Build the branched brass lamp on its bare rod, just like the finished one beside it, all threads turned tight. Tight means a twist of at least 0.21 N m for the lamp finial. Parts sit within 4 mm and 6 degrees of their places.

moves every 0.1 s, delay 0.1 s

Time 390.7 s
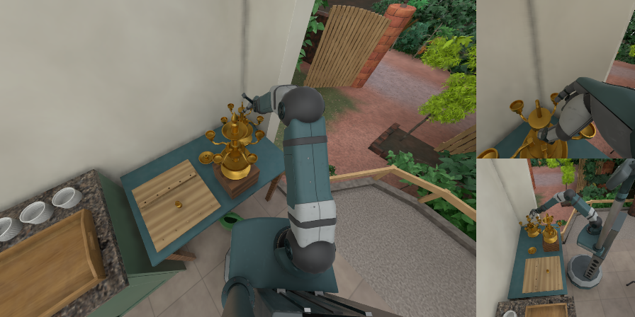C556 R514650441447577536555499583044t515507624i515587626m506544574e535560326 E503556

R526505485499492485500
R531510482499489481500
R536514478498487478500
R538517476497486476500
R540517475496485476500
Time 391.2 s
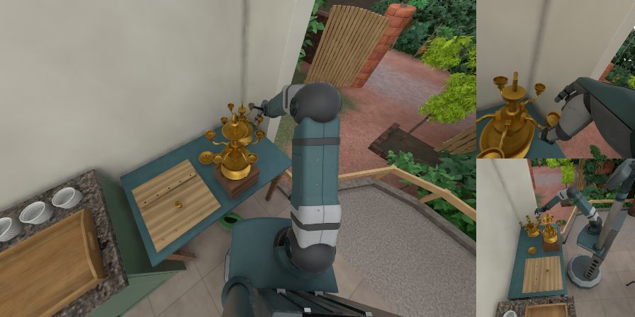C556 R533656429474593525532484593044t515507624i515587626m506544574e542555322 E503556

R541518474495484476500
R542519473495484476500
R538518470495483476500
R533515467494482477500
R523511466494482479500
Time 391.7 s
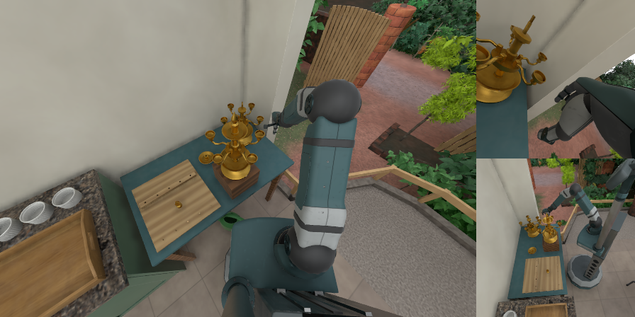C556 R553665414508599514499486599044t515507624i515587626m506544574e547553319 E503556

R514507466495482481500
R506504469496484484500
R501502474496487488500
R498501482497491492500
R498500490498495496500
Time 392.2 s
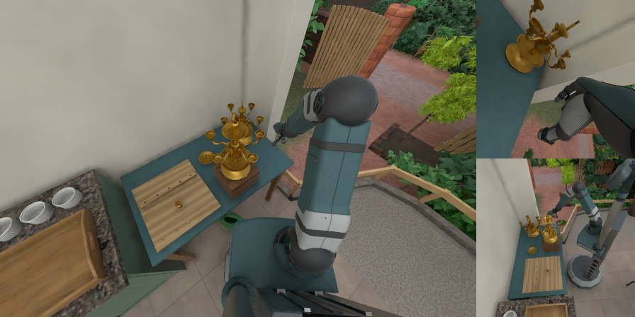C556 R559668398533593513468498595044t515507624i515587626m506544574e549547313 E503556

R499500495499498498500
hold
R500500500500500500500
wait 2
B498500496
B495500488
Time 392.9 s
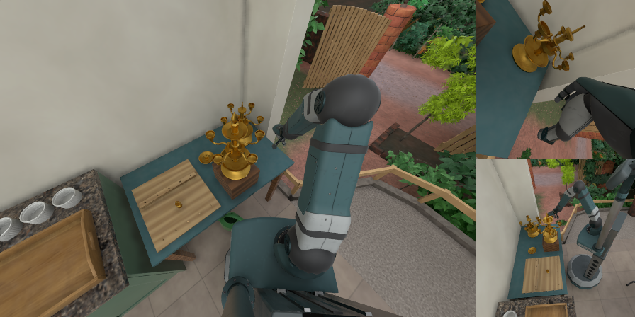C556 R558668396535593513464500593044t515507624i515587626m506544574e548546312 E503556

B492500477
B489500467
R501500500 B486501459
B483501451
B480501445
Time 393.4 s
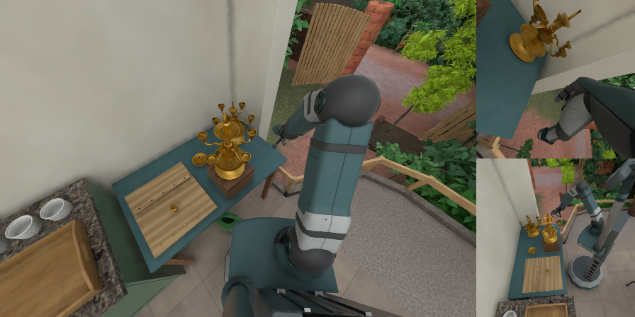C556 R559668396535593513465500594044t515507624i515587626m506544574e550546311 E503556

B477501438
R501500500 B475502430
B474502424
B472502421
B471503419
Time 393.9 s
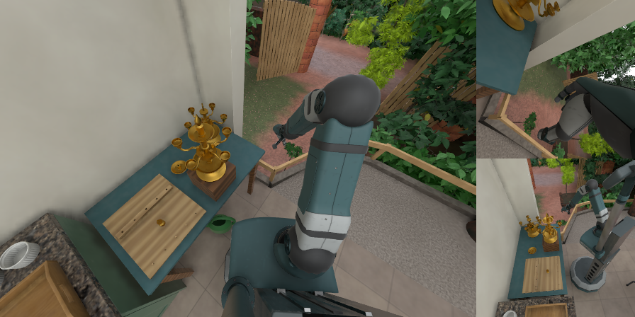C556 R559668396535593513465500594044t515507624i515587626m506544574e550546310 E503556

R500499499 B470503416
B469503416
B469503417
B470503417
B471503420
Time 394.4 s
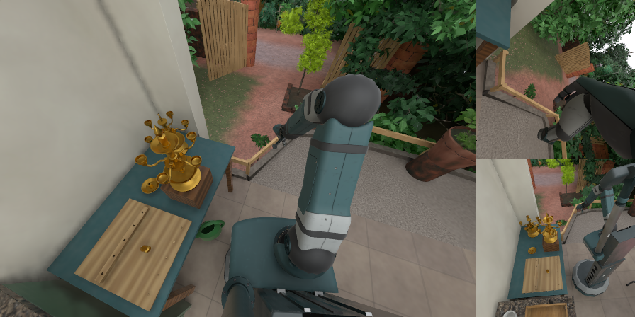C556 R559668396535593513465500594044t515507624i515587626m506544574e548546312 E503556

B471503423
B473503428
B474503433
B477502440
R500500500 B479502447
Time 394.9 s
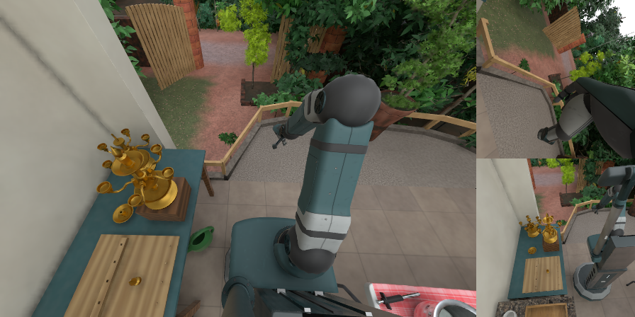C556 R559668397535593513465500594044t515507624i515587626m506544574e548546312 E503556

B482502452
R500500500 B484502458
B487502467
B490501475
R499500500 B494501484
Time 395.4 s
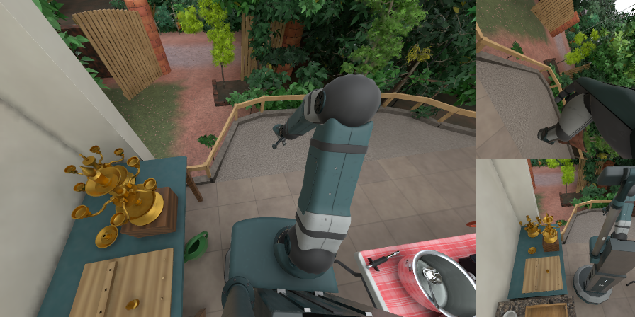C556 R558668396535593513465500594044t515507624i515587626m506544574e549546312 E503556

R499500501 B497501491
B498501500
B493501510
B486501523
R499499498 B479501537
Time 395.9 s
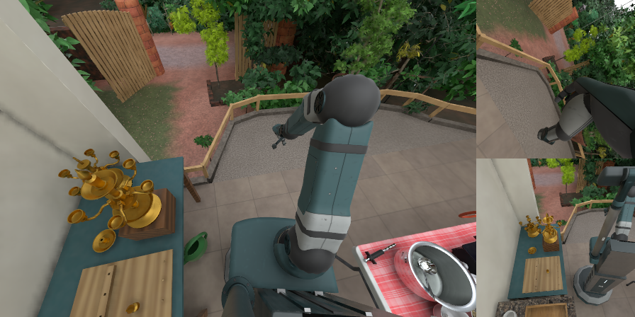C556 R558668396535593513465500593044t515507624i515587626m506544574e548546311 E503556

B474500549
R499500500 B468499560
B463498570
R499499499 B459498576
B456497581
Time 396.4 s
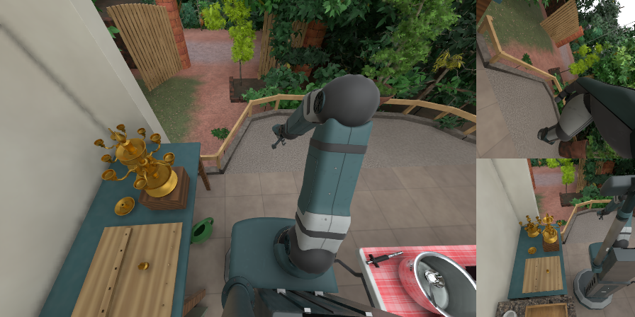C556 R558668397535593513464500593044t515507624i515587626m506544574e546546310 E503556

B453496585
B452496587
B451495586
B452495584
B453495580
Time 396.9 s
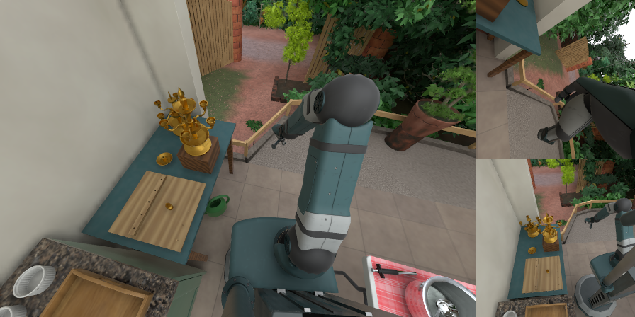C556 R558668397535593513464500593044t515507624i515587626m506544574e548546312 E503556

B456496574
B459496568
B463496561
R500500500 B468497551
B474497540
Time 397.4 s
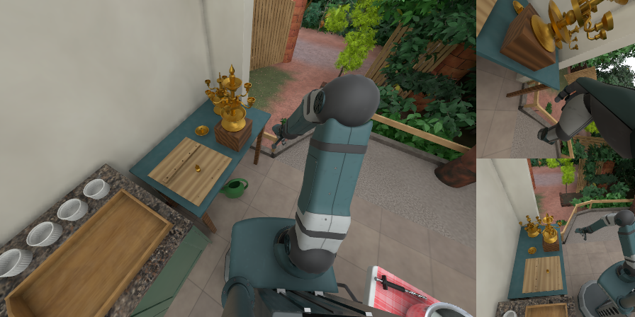C556 R558667397535593513464500593044t515507624i515587626m506544574e548546312 E503556

R501501501 B480498530
R501501501 B486498520
B493498509
R501500501 B501498506
B509498514
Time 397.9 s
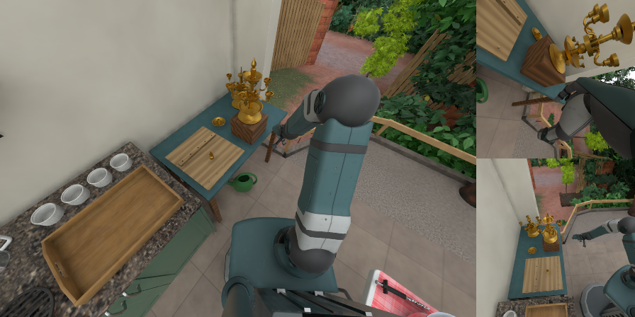C556 R558667397535593514464500593044t515507624i515587626m506544574e548546312 E503556

R500501501 B517499530
R498501501 B525499548
B532500561
B537501571
R499500500 B541502579
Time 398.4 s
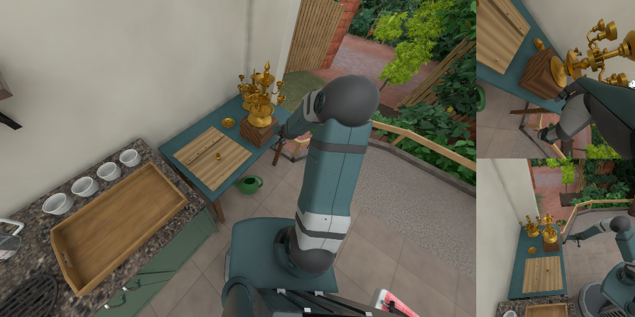C556 R558668397535593513464500593044t515507624i515587626m506544574e546546314 E503556

B544503582
B544503583
B543503581
B541503576
B537503569
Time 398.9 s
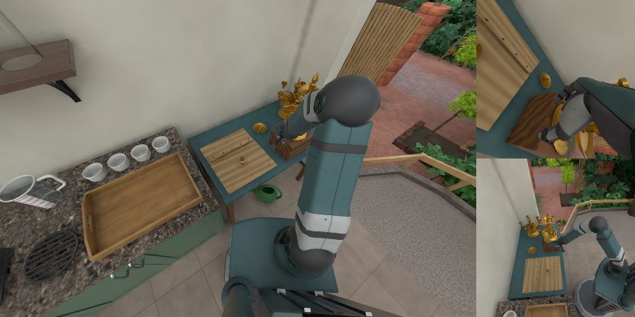C556 R558668396535593513464500593044t515507624i515587626m506544574e548546312 E503556

R500500500 B531503558
B524502545
B516502529
R501499499 B508502514
R502499499
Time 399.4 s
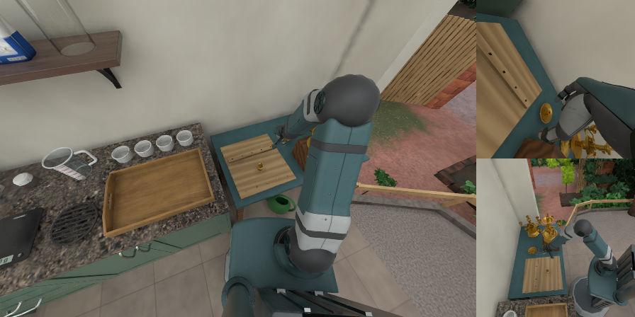C556 R558668396535593513464500593044t515507624i515587626m506544574e548546312 E503556

hold
R500500500
hold
hold
hold
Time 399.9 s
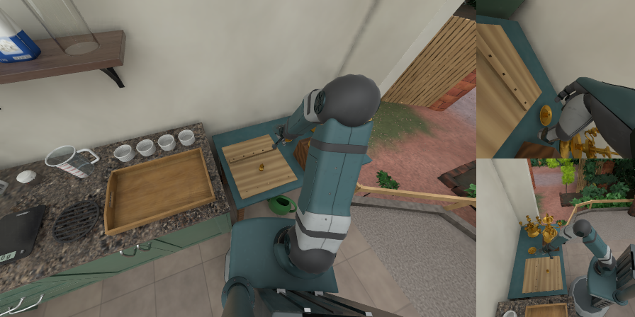C556 R558668396535593513465500593044t515507624i515587626m506544574e548546312 E503556

hold
hold
R502503504t500509500i500492500 B500500500
R505506509500501500500t500511500i500489500
R509511517500502500500t500511500i500489500
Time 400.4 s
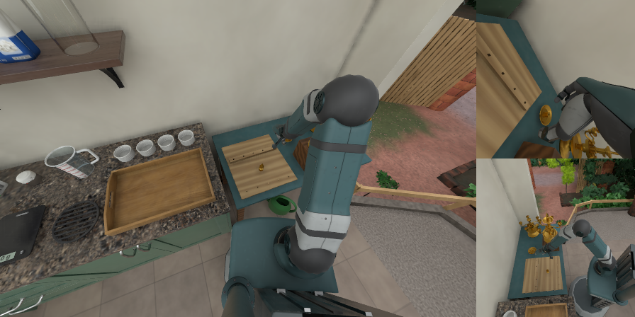C556 R559668398535593513465500594037t515511624i515583626m506544574e549547313 E503556

R513517525500502500500t501500500i500499500
R518523533500503500500t501505499i501494499m500500499
R522528540500503500500t500502500i500496500m500500501
R523531543501503500500t500503500m500500501
R523532544501503500500t500502500i500497500m500500501
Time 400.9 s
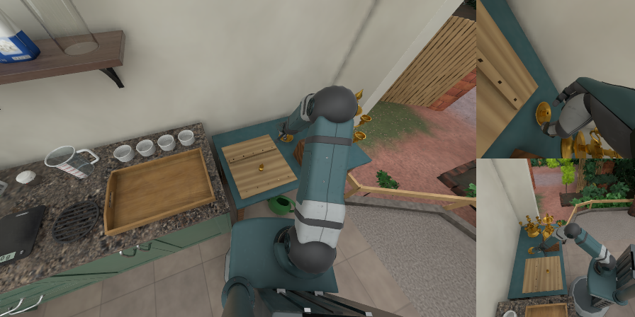C556 R568680414535593511469501595024t515519624i516573625m506543574e553559325 E503556

R522532545501502500500t500509499i500491498m500500497
R522533544501502500500t500501500i499500500m500500499
R524531542501502500500
R526528539501503500500i500505501m500500502
R524524531501503500500m500500501
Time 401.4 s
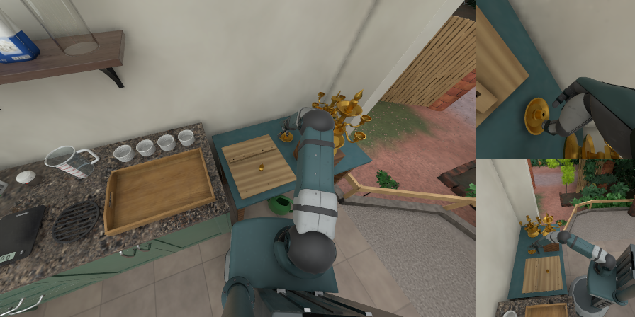C556 R581698438536593509474501597021t515522624i515572625m506543573e559587339 E503556

R520521522
R511517512
R504513504
R501506501501500500500
hold
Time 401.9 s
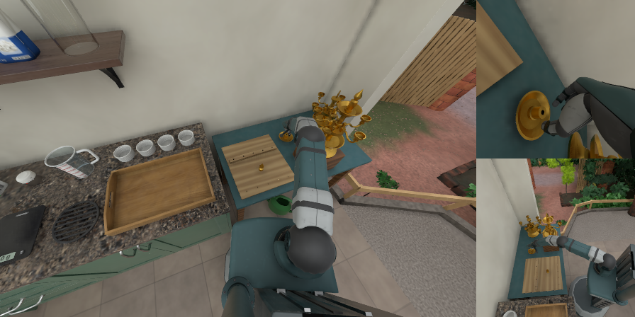C556 R588707446536593508477500597022t515521624i515573626m506543574e562608343 E503556

R500500500
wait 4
R499503500t500503499i500496499
R499507500t500508499i500492499m500500497
R498513500t500503500i500497500m500500499
R498517500t500505499i500495499m500500499
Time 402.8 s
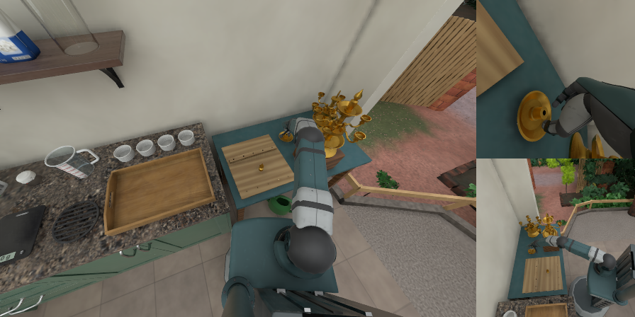C556 R588709446536593509477500597018t515524624i515569625m506543574e562609343 E503556

R499515501t500496501i500504501m500500502
R500510500
R500505500
R500501500i500501500
hold
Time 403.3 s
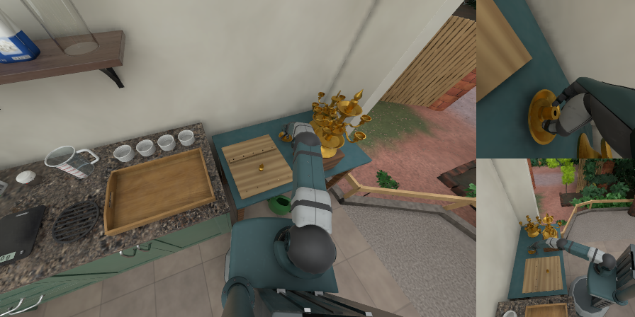C556 R587715446536593509477500597020t515522624i516571626m506543574e562615343 E503556

hold
Rt500506500i500494500
hold
Rt500506500i500494500
Rt500505500i500494500
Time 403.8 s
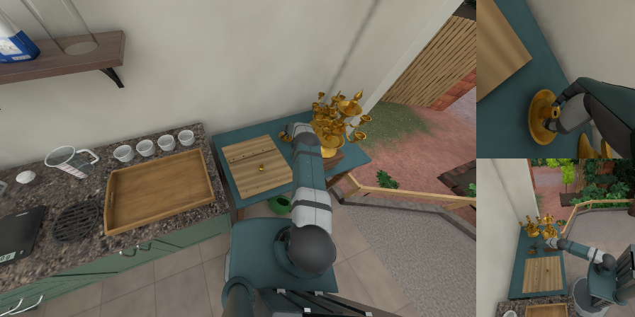C556 R587715446536593509477500597013t515527625i516566626m506543574e562615343 E503556

Rt500501499i500498499
Rt500507498i500492498m500500499
Rt501513496i502486495m500500497
Rt501517495i502483494
Rm500500497
Rt502517495i503484495m500500497
